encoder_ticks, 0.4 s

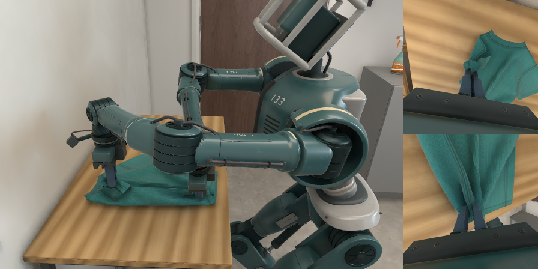R joints 96 -11 -104 90 101 -96 100, 315 63 796, -2 -37 -93, 0 -93 37, 13. L joints 99 18 -102 69 -78 85 -131, 555 94 844, 0 0 -100, 0 -100 0, 4. Torso joints 259. Base. Camera 284 824 1373, 3 -89 -46, -100 -4 1
3146,1920,868,3074,3199,951,3183,13,3176,2256,884,2836,1156,3011,561,4,259,0,0,2048

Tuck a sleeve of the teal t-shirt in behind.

3147,1920,869,3075,3200,951,3184,6,3176,2257,884,2837,1156,3011,561,6,259,0,0,2048
